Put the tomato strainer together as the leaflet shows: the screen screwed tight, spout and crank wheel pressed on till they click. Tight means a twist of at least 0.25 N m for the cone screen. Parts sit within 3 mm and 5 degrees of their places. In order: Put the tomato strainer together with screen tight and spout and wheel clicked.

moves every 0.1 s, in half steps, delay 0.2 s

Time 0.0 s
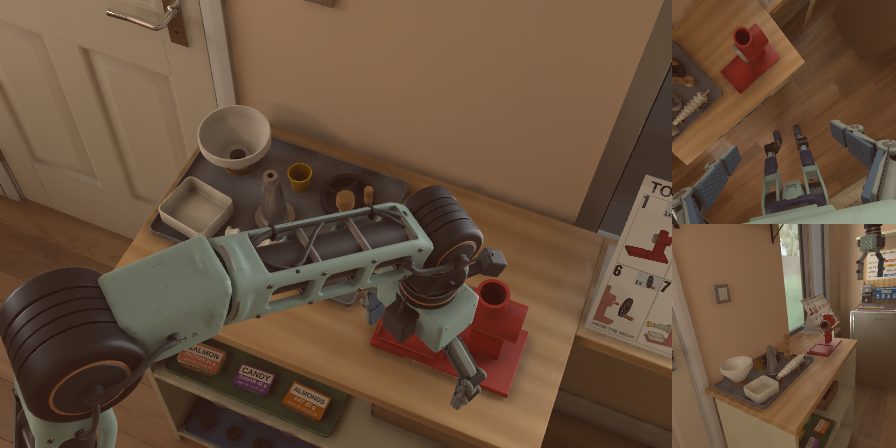C555 R525740364500600499567500425138e450647323

hold
B500502500
B501506500
B502512500
B503518500
B504523500
B504528500
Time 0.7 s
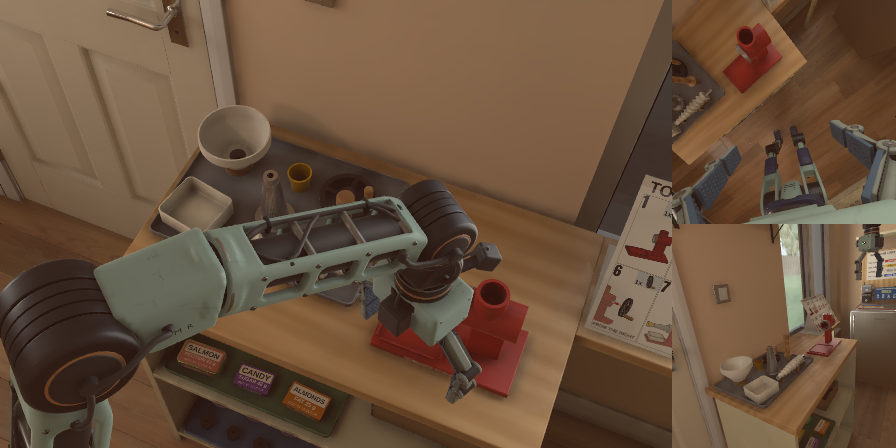C555 R523740366500600499567500425138e449647325

B505532500
B505534500
B506534500
B506535500
B506535500
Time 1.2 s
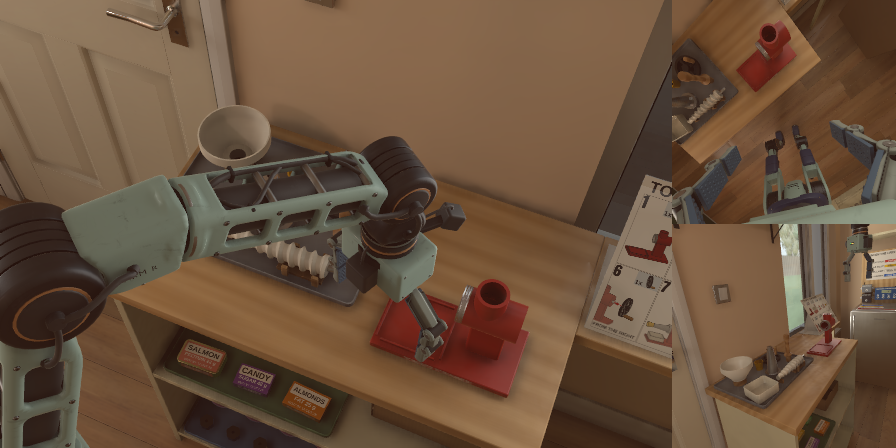C555 R513740382500600499567500425138e438647341

B505533500
B504530500
B504526500
B504521500
B503516500
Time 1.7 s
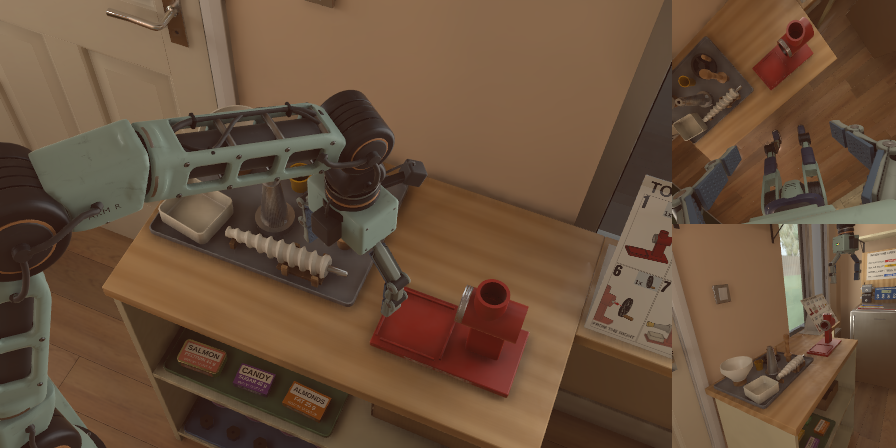C555 R504740396500600499567500425138e430647354

B501510500
B500505500
hold
hold
hold
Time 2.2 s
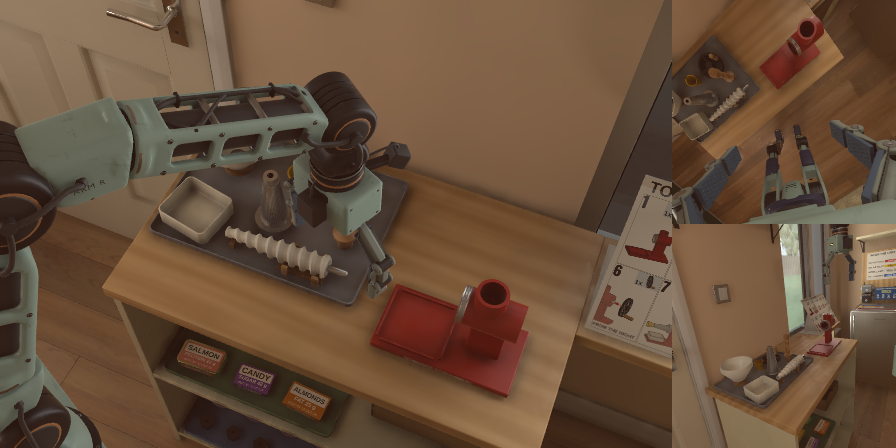C555 R501740401500600499567500425138e426647360

hold
R485510519500498500460
R467524538500498500460
R451534556500496500460
R443540565500494500460
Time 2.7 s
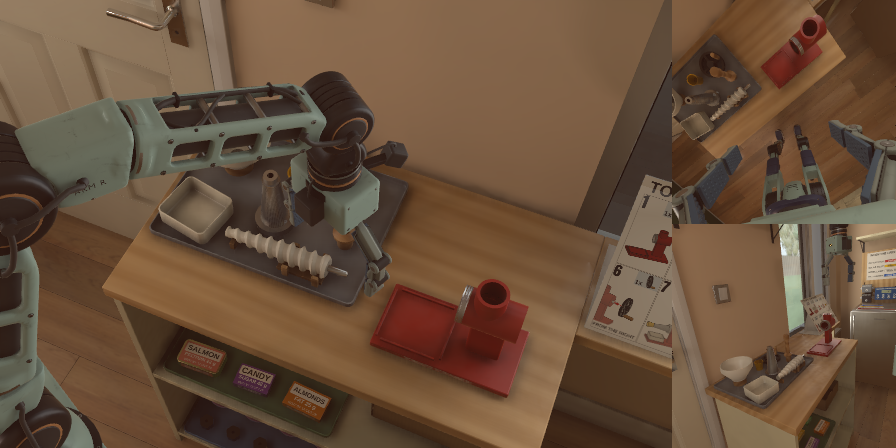C555 R499741403500600499567500426132e426647360

R438544569500494500460
R436546572500496500460
R436546572502494501460
R437546573502494501460
R438546572500494500470
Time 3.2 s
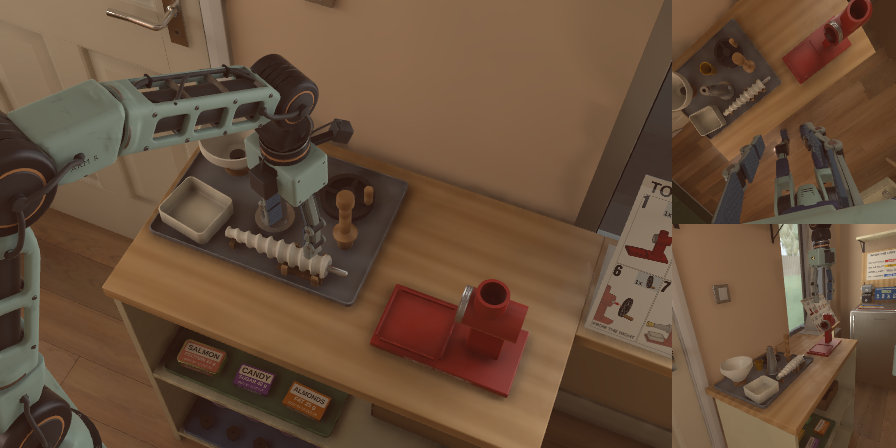C555 R481754424500600499571499430056e424648367

R434546574500494500500
R436544572503494499500
R436546572503494499500
R438546572502496501500
R438546572502494501500
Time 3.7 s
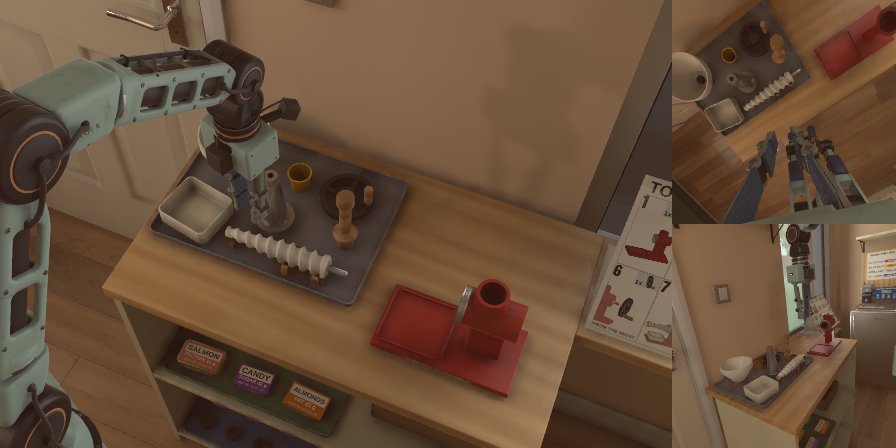C555 R465765441500600499574499433026e423651376

R437546571
R437548571503494499500
R438550572503494499500
R438552572502494501500
R440552570502494501500
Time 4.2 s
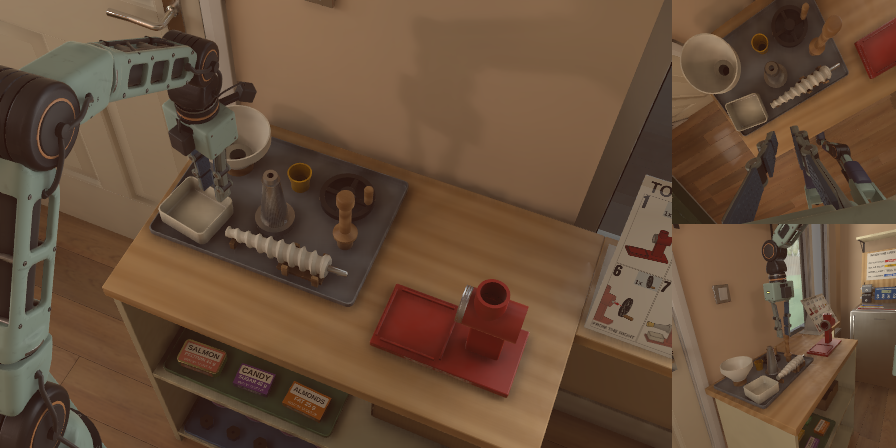C555 R446780463500600499578499437026e421661394

R438556569502494501500
R442558567501494498500
R443562565501494498500
R446568560503494499500
R454572553
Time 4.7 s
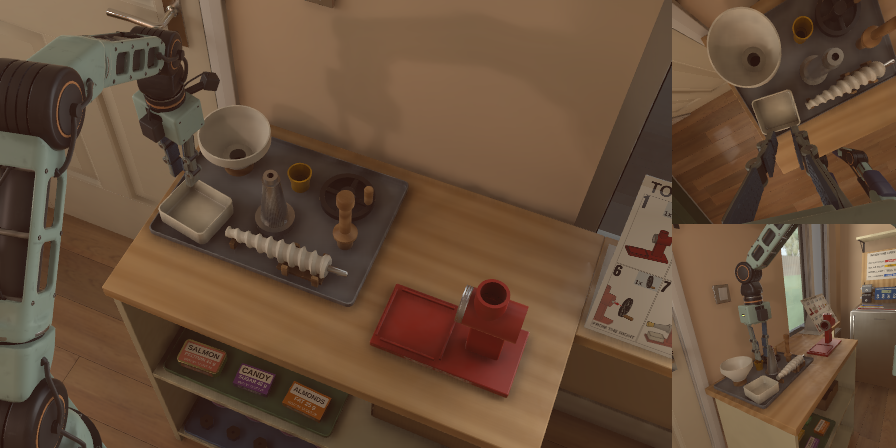C555 R432794480500600499581499442026e417672407

R467568538502496501500
R481558524502496501500
R493534510
hold
hold
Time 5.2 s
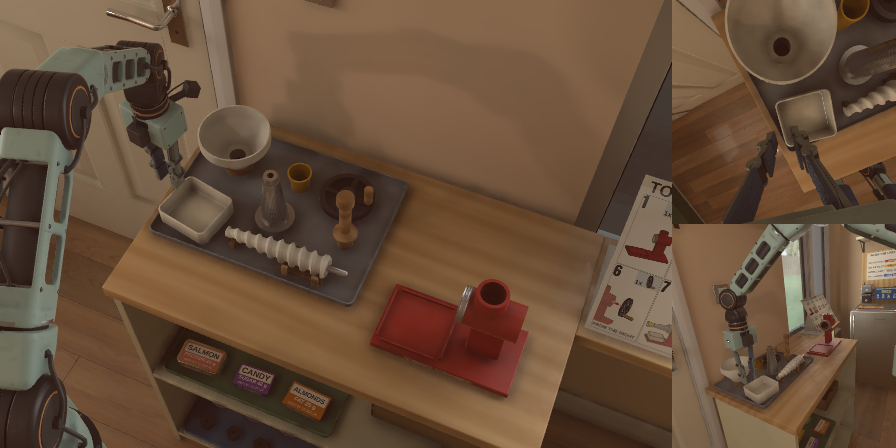C555 R422811490500600499583499444026e414688420

hold
hold
hold
R501516503
R499534504
R498546506501500498500
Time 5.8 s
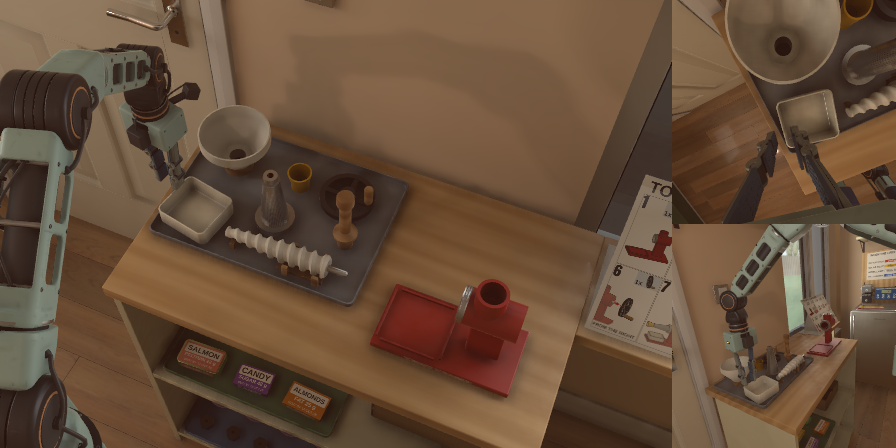C555 R422812490500600500583500444026e414689421

R498548503
R500542500
R502532501
R500518500
hold
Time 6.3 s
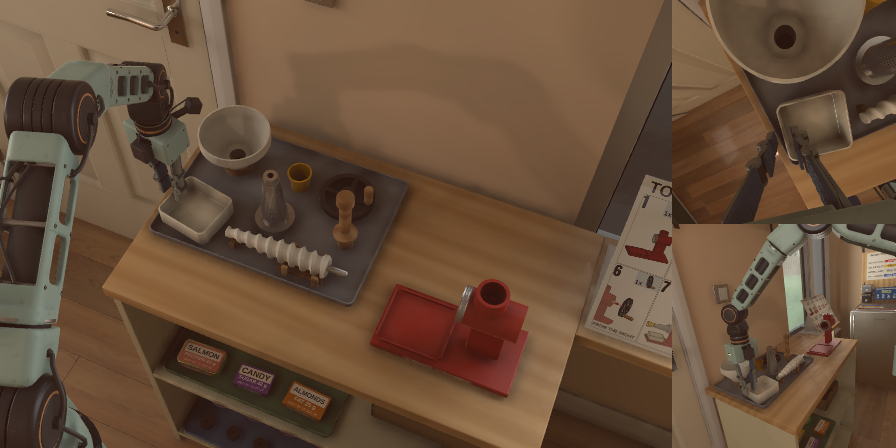C555 R422823491501600500583500444026e413696424

hold
R499498502500500500474
hold
R500500500
hold
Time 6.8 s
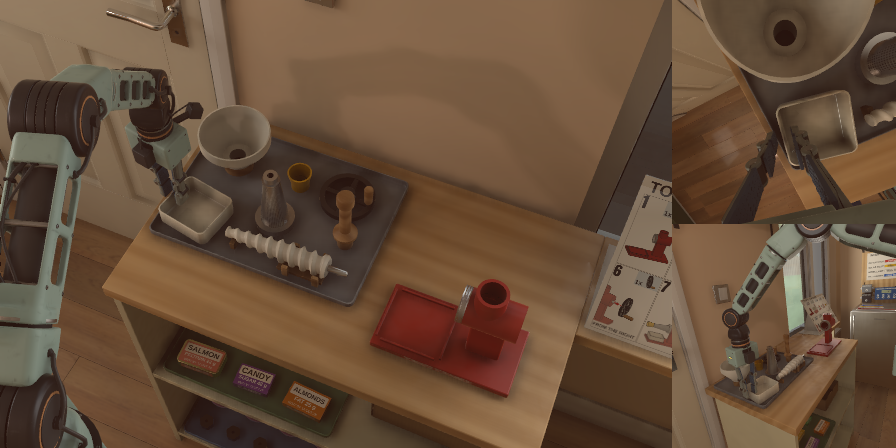C555 R422825491500600500583500444025e413697424

hold
hold
hold
hold
R501476498
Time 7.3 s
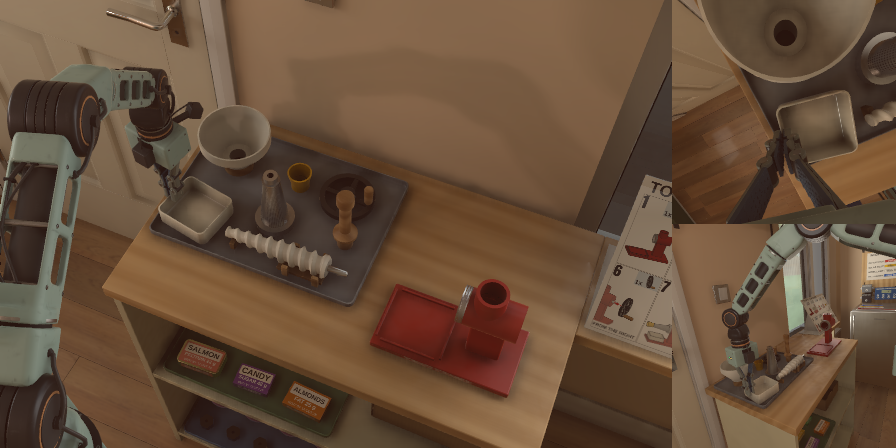C555 R422825491500600500583500444002e413697424

R505450493
R516430477501498498500
R527428453499496497500e501428460
R541444434499496497500e507428454
R550462420499496497500
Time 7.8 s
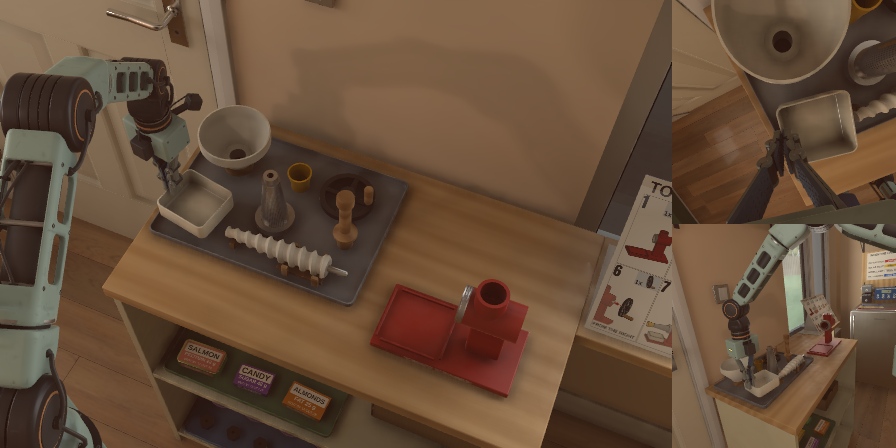C555 R424814488501600501584500445002e414685418

R555480414498496496500
R554488411498496496500
R554496411498496496500
R560498413499496497500
R566500419499496497500
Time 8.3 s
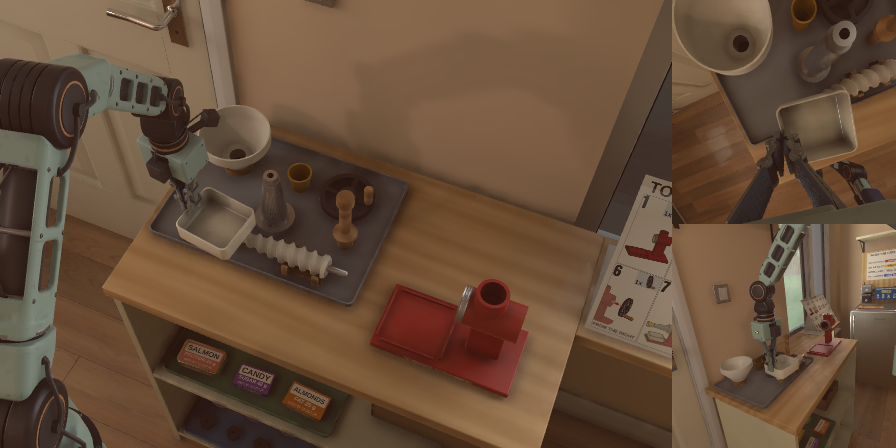C555 R436807468503600502586498449002e418672408

R572500423498496496500
R578500430498496496500
R585498440499496497500
R593498450499496497500
R595500461498496496500
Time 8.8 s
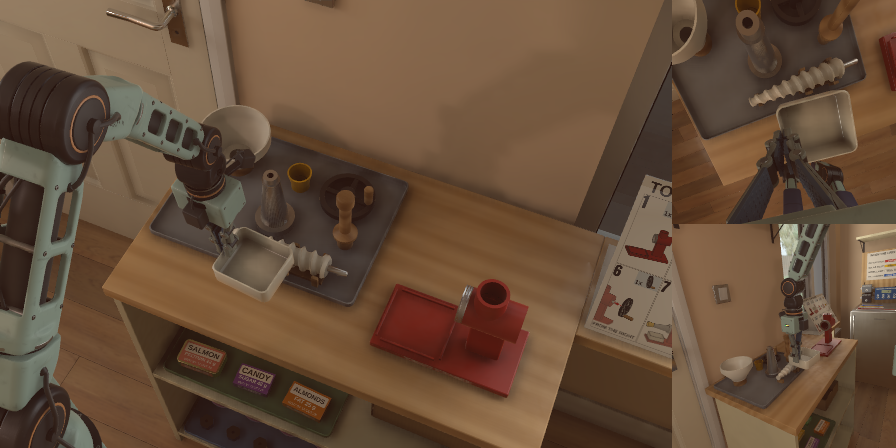C555 R456807445506600503588496453002e431665396

R600500474499496494500
R603500484501496496500
R604500489501496496500
R603504491501496496500
R604508489501494496500
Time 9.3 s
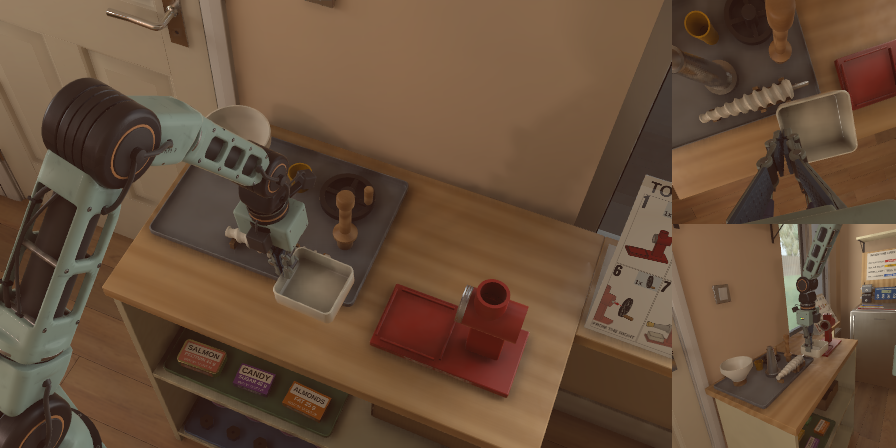C555 R483807437508600503590495456002e445668391

R604514487502494494500
R599522483
R590528482501498496500
R571530481501496496500
R553528483
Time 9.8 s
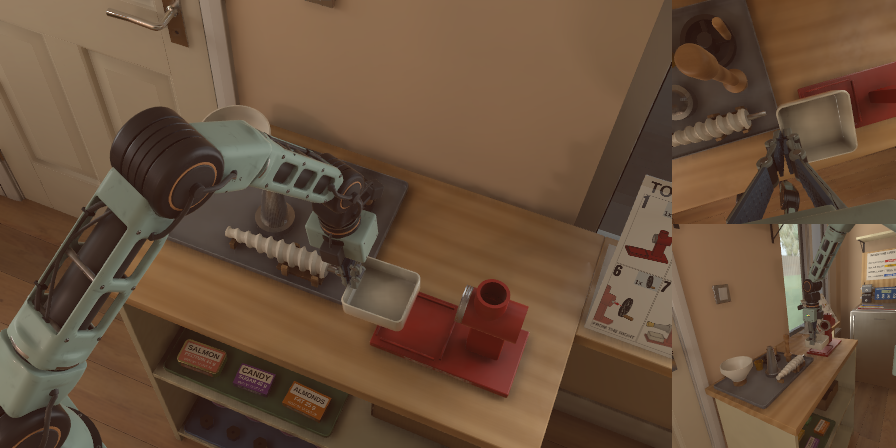C555 R511811433510599504591493460002e460678389

R527514489
R508504496
hold
R499498502499500497500
hold
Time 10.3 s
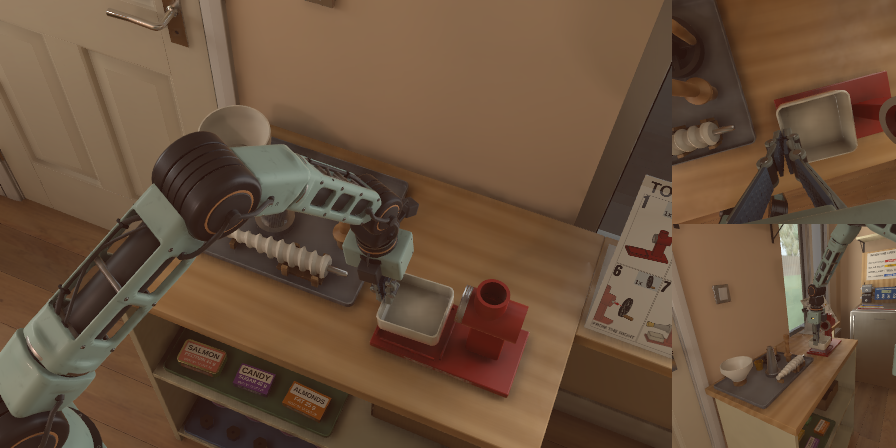C555 R520816430511599505592492461002e465682388

hold
R508508496
R515516493
R512520494500502500500
R502518497
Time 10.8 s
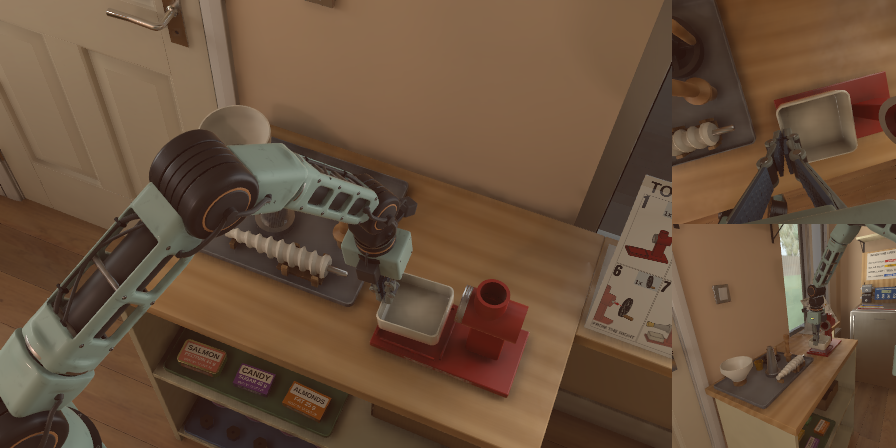C555 R521817430512599505592491461002e465683388

R495510497498500499500
R489504495497500501500
R495502497496500509500
R504504501494500515500
R508508503494500515500
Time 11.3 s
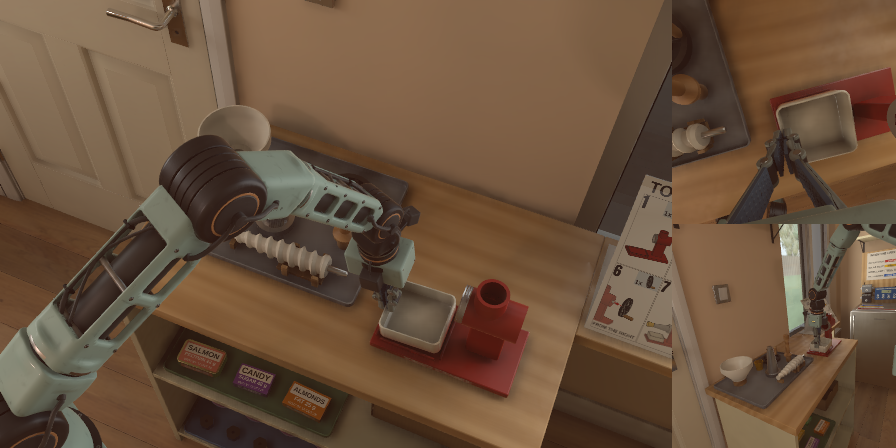C555 R521821429512599504592491461002e466685389

R507508505496500509500
R505502503
hold
hold
hold
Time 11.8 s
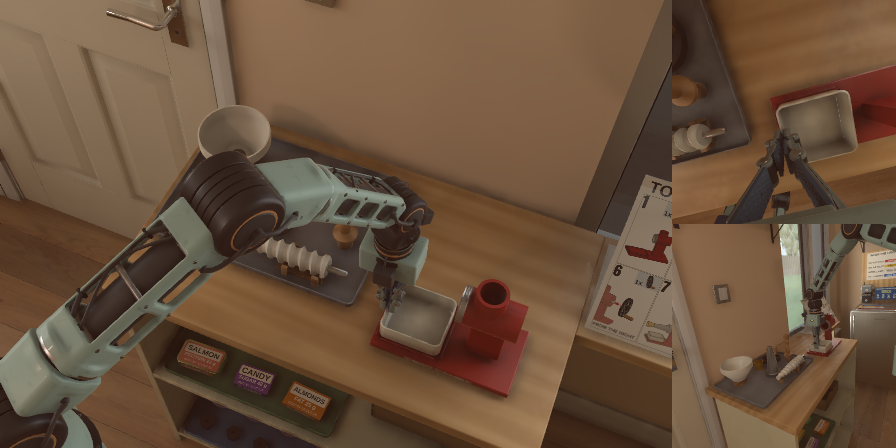C555 R522822429501600500592499461002e471692388

R500500500500500500512
hold
hold
hold
hold
hold
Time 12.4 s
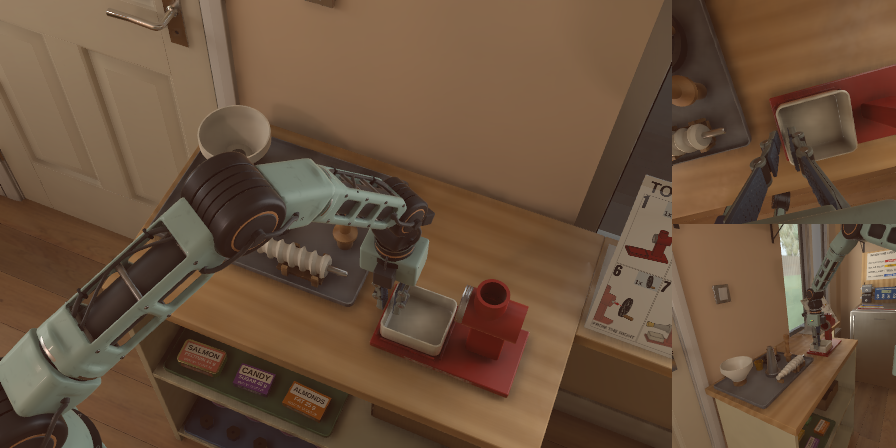C555 R522822429501600500592499461018e471692388

R500486500
R499462502500498500500
R489438512500494500500
R471426528500488500500
R453426543499484502500
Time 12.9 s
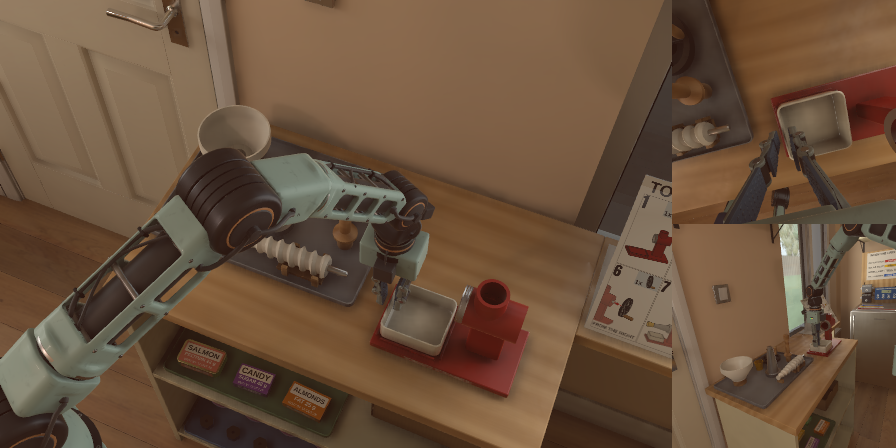C555 R522814430501600500593499463018e469687387

R444428553499482502500
R441434557499482502538
R436438561499482502500
R434444564500482500500
R433450566500482500500
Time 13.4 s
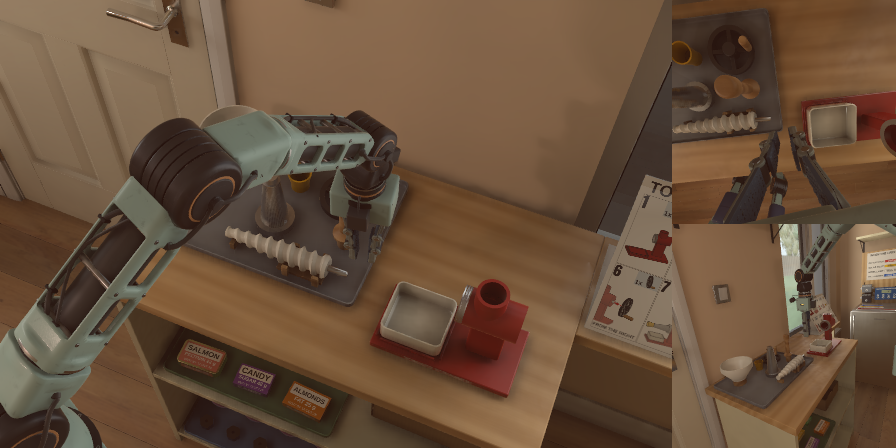C555 R509797443501600500597500477022e460678388

R432458567499482502500
R430464570499482502500
R426474573500482500500
R426484573502482501500
R426496573501482503500
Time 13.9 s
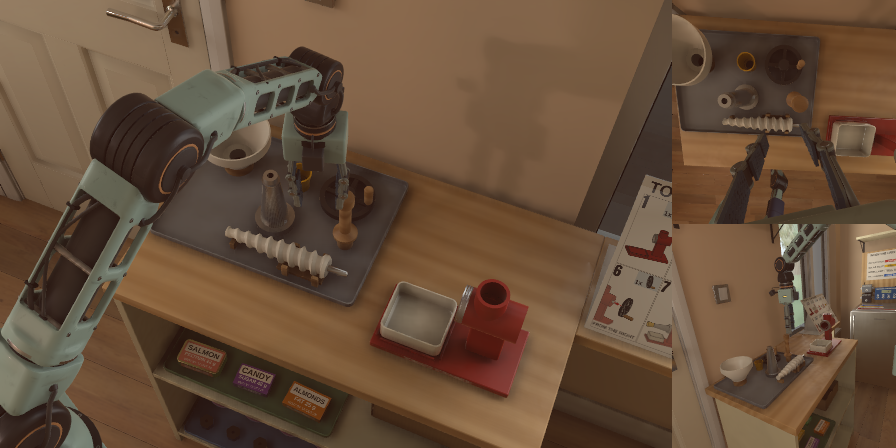C555 R488784463501600500600499495056e448674395

R427506574500484500500
R437516563500484500500
R455530544500486500500
R477530523502492501500
hold
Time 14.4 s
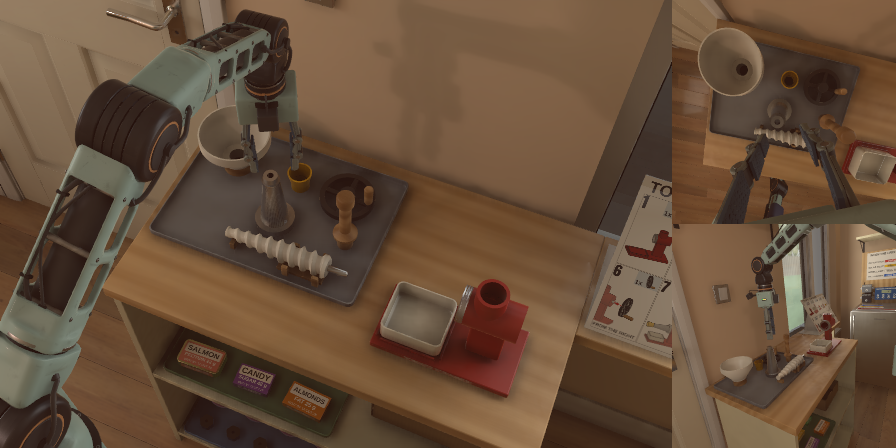C555 R471787480500600499599500510056e443680405

R499502502
hold
R500500500
R500510500
R502528501
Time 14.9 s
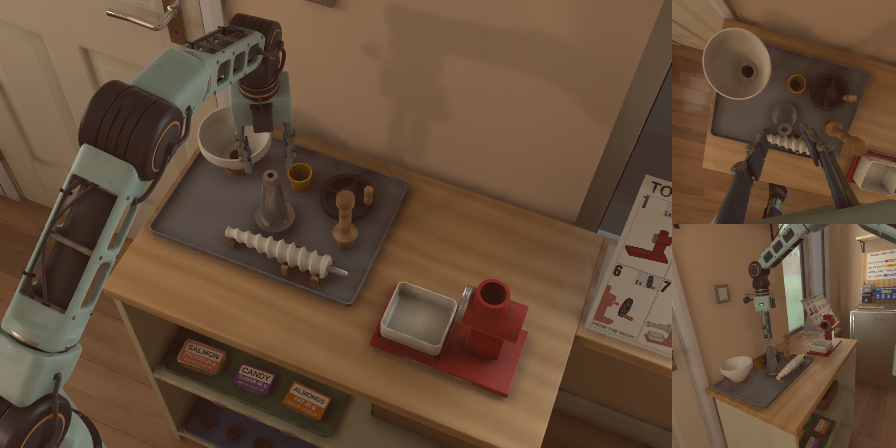C555 R470789481500600500599500511056e443681406

R502546501
R502552501
R500552500
R500544500
R500528500
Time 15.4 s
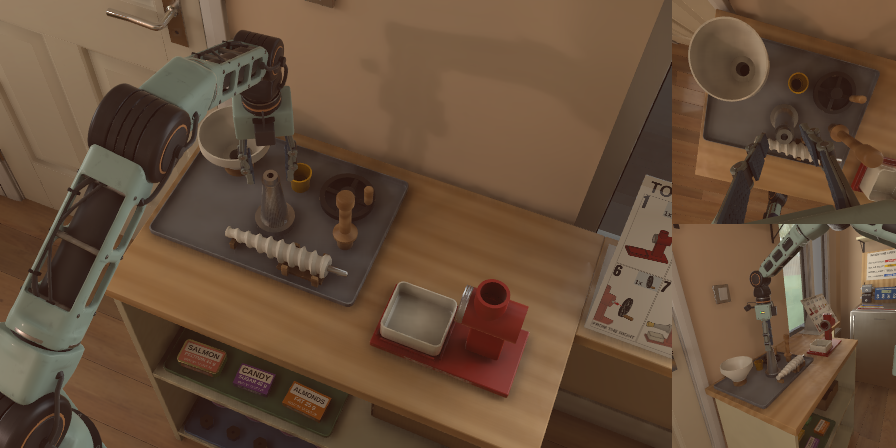C555 R470799481500600500599500511056e444685408

R500512500
hold
R500500500
R500500500500498500460
R500500500500498500460
R500500500500500500460
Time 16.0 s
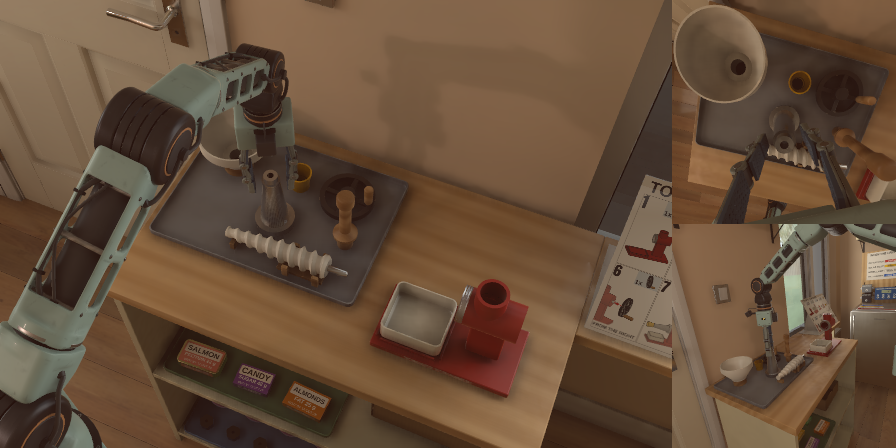C555 R470804481500600500599500511056e445688410

R500500500500500500460
R500500500500500500465
hold
hold
hold
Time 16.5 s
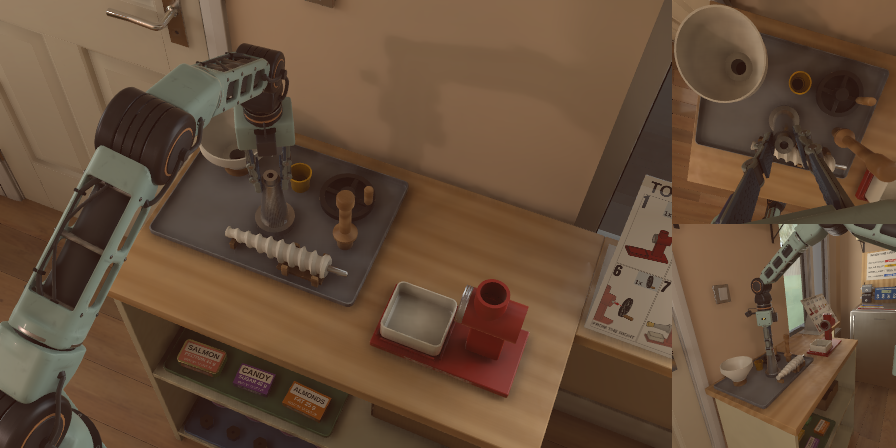C555 R470804481500600500599500512033e445688410

hold
hold
R500472500498498499500
R501442498498494499500
R506412499501488498500
R509398497502484501500
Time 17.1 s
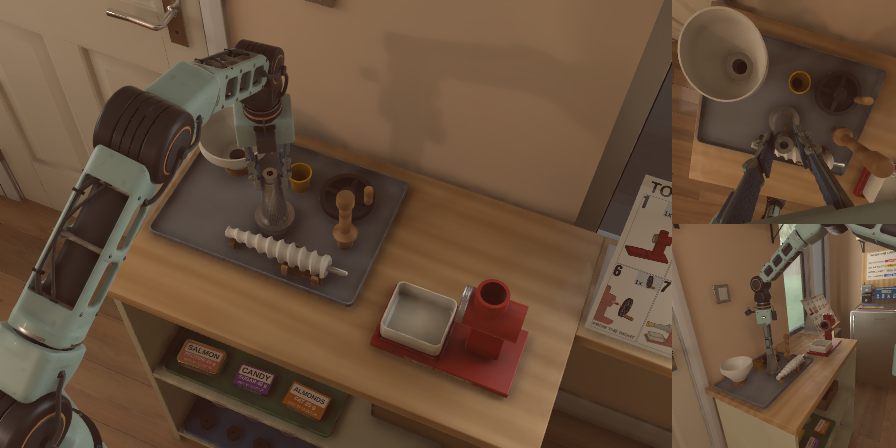C555 R470798481500600500599500514033e444686409

R517394493500482500500
R526396491500480500500
R540398488500480500500
R553406483499482502500
R566422478500482500500
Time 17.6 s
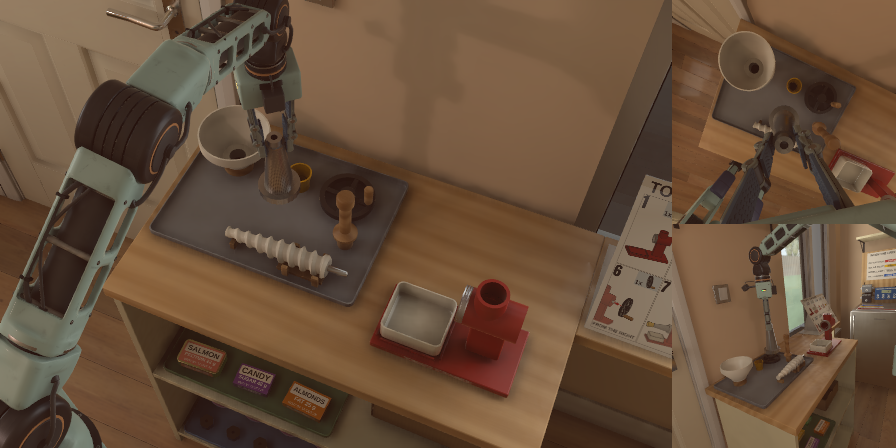C555 R476770479500600501595500531033e444676400

R579436474500480500500
R588452471500480500500
R596468469498480499500
R599486469498482499500
R602500468501482498500
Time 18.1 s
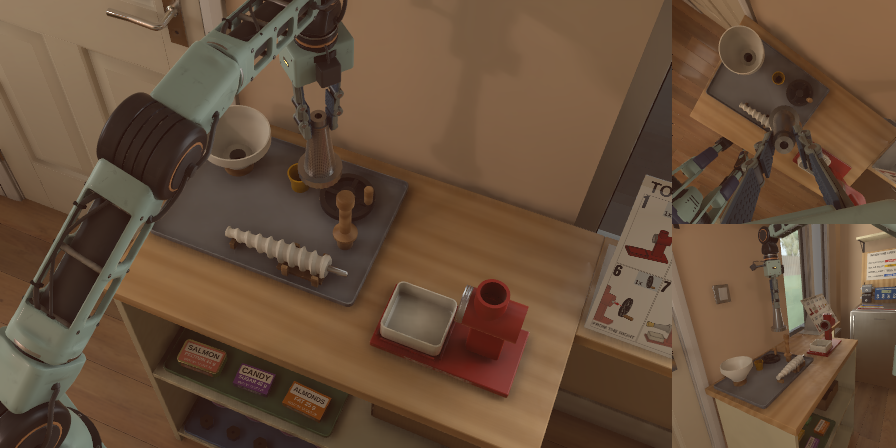C555 R498755472499600500588500548033e453679397

R602520468501482498500
R596536469500480500500
R582558476498480499500
R571576478499482497500
R552588485501482498500
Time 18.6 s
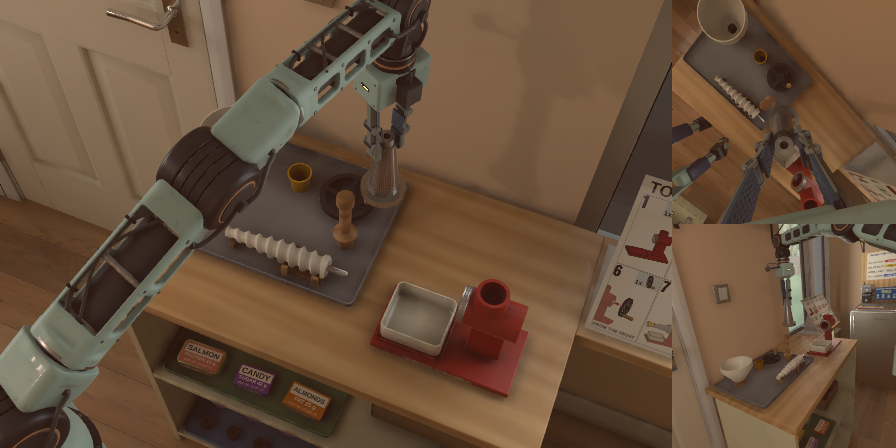C555 R522760464499600500579501561033e464692398

R541596487501482498500
R526602494501480498500
R517604497498482499500
R508588498498486499500
R503572499500488500500
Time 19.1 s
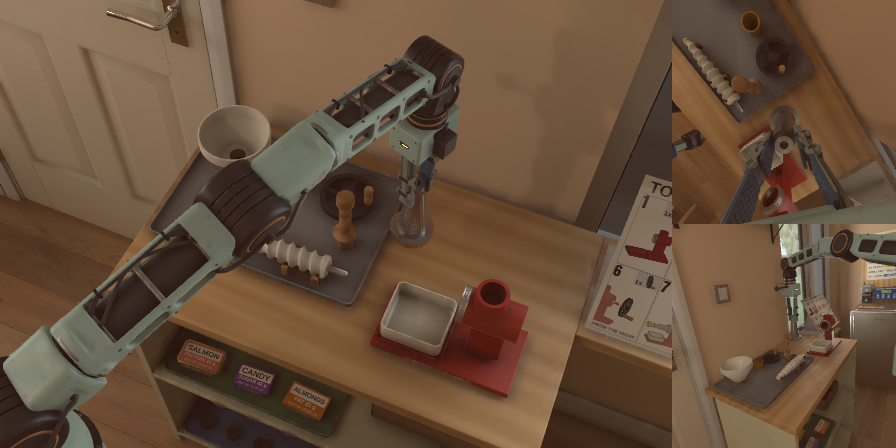C555 R533786461499600500567500574033e472708398

R503536499
R500512500
R500498500
hold
hold
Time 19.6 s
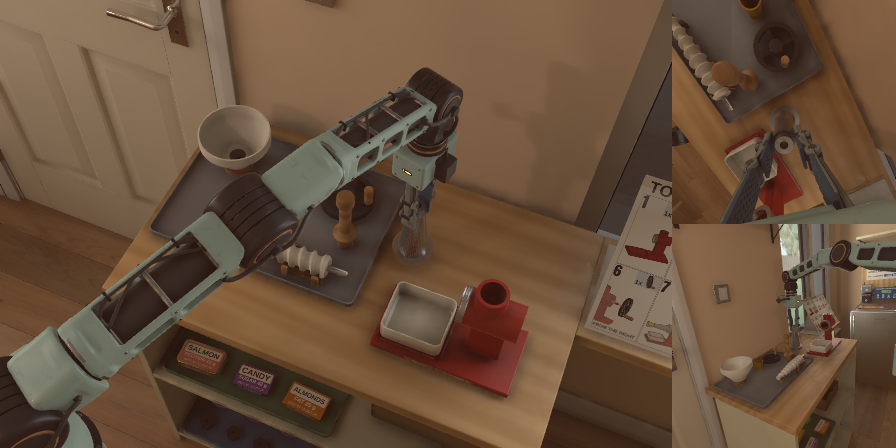C555 R534798461499600500562501579033e473715399

hold
R500508500
R500518500
R500524500501500498500
R498522499
R498520499
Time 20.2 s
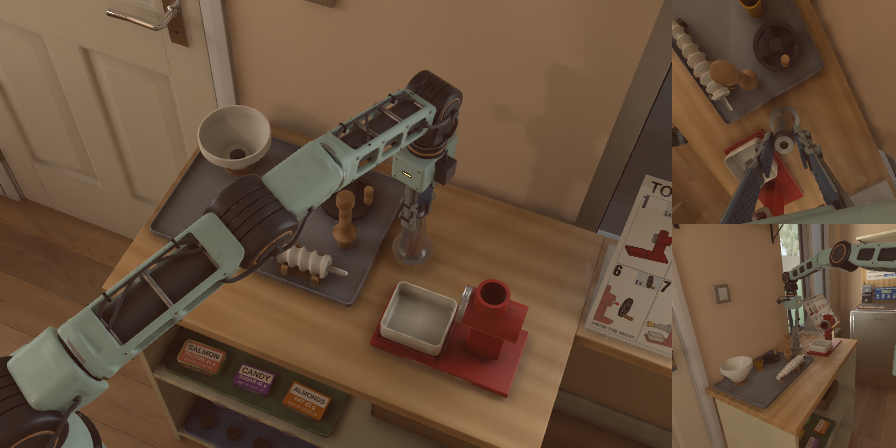C555 R534801461499600500562500579033e474716399

R500520500
hold
R500502500
hold
hold
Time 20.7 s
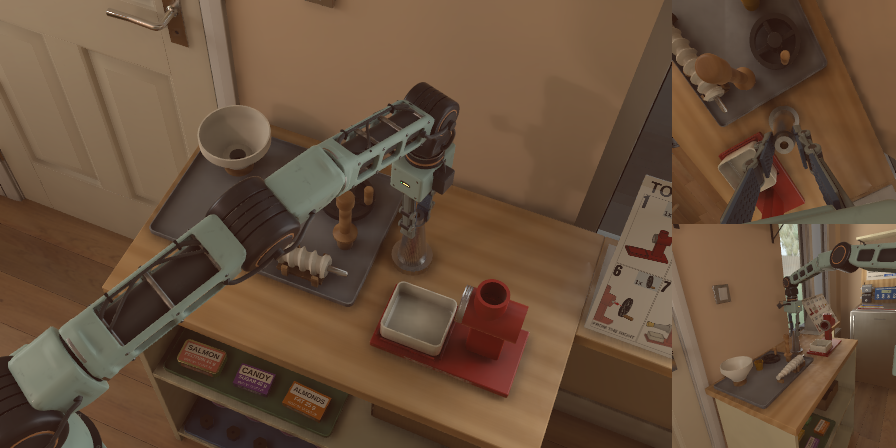C555 R534805460500600500562500579033e474717398

R499504502500500500523
hold
hold
hold
hold
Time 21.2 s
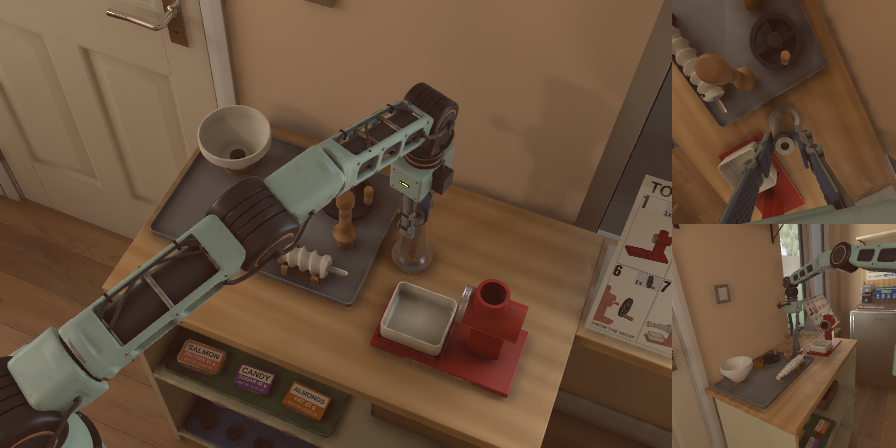C555 R534806461500600500562500579046e474717399

hold
R500484500
R500456500
R489430498500498500500
R472420498500496500500
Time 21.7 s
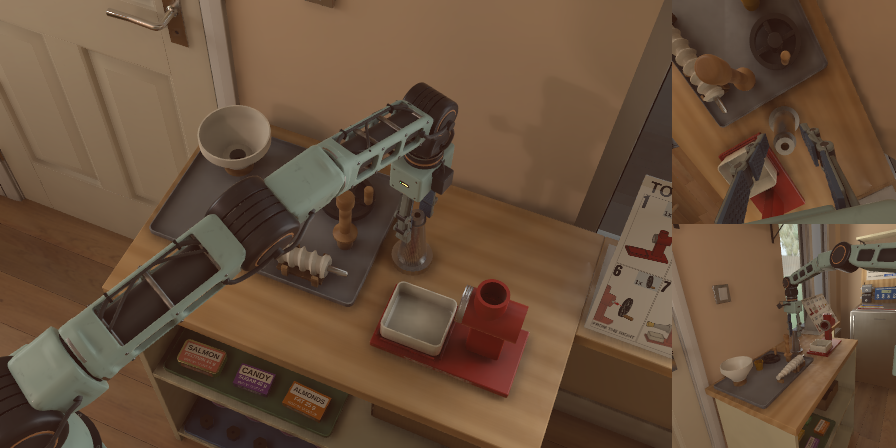C555 R534805461500600500562500579056e474716398

R447426500500494500500
R420442500499492502500
R402462501499490502504
R397476502499490502500
R394490502499490502500
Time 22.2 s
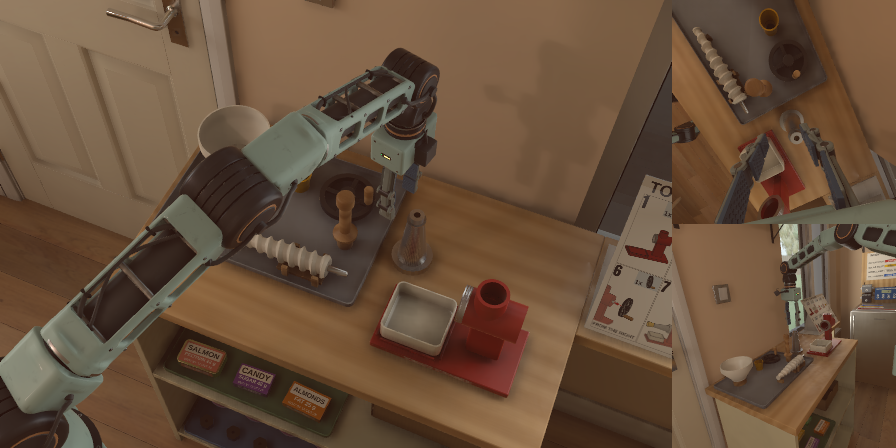C555 R520785461500600501557499582056e466689393

R392502501499490502500
R398516500499492502500
R398528503499492502500
R404540502500490500500
R408552502500490500500
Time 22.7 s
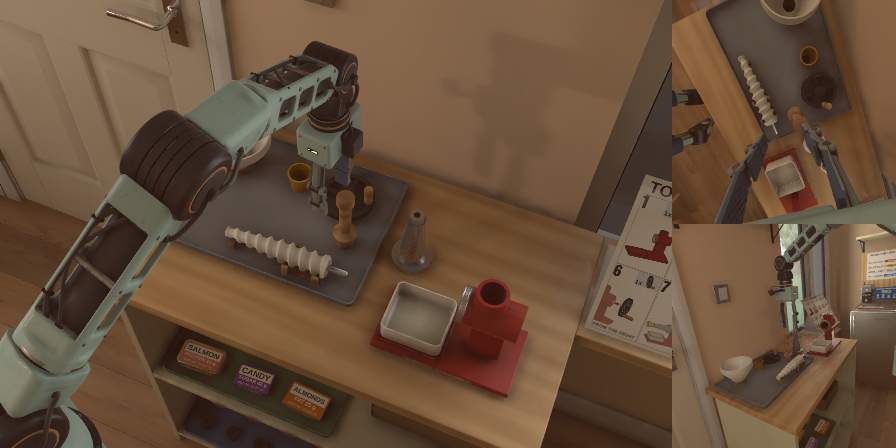C555 R495785461500600501551499586060e457676390

R418564502499490502500
R436578502499490502500
R458580500500492500500
R476574500500494500500
R490550500500496500500
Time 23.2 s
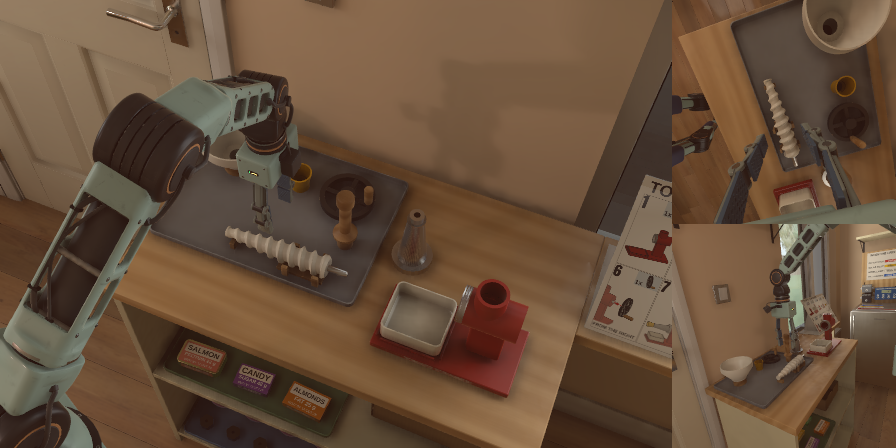C555 R471802462501600500542500591060e450677397

R496522499
hold
R501500498
hold
R500512500
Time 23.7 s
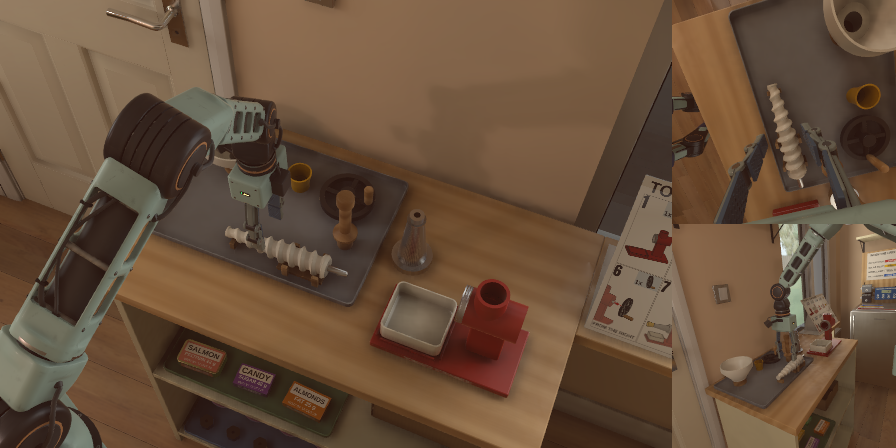C555 R468811462501600500540499592060e451680399

R499528502499500502500
R499546502
R501556503
R500554500
R500544500
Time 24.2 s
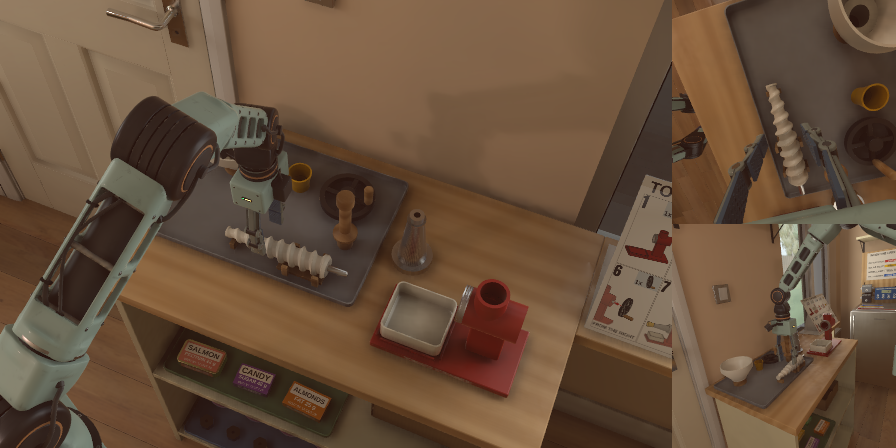C555 R468818462500600499540501592060e453686403

R500530500
hold
R500502500
hold
R500500500502500501460
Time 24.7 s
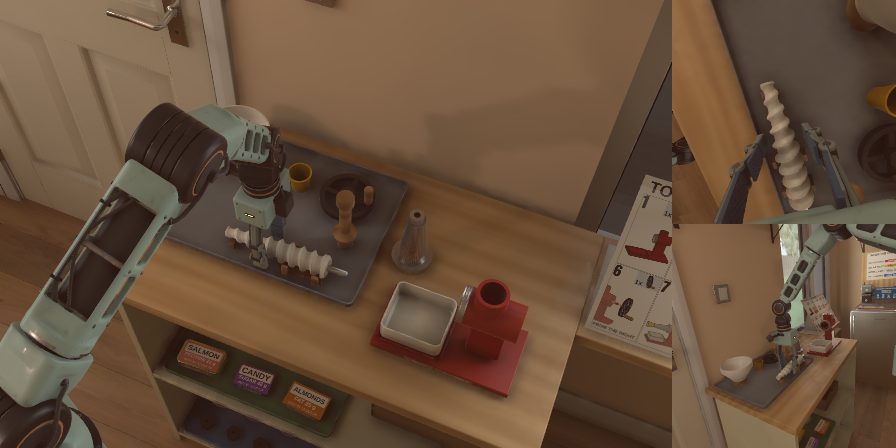C555 R468827462500600500540500592060e454690405

R500500500502500501460
R500500500500500500460
R500500500500500500460
R499500502500500500490
R499500502500498500490
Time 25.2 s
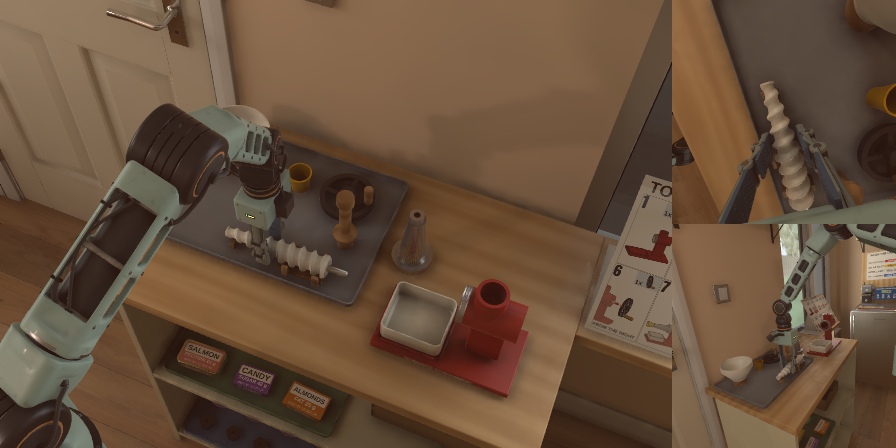C555 R468827462500600500540500592040e454690405

R499500502500498500490
R500500500500500500500
hold
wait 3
R502474501
R507448497
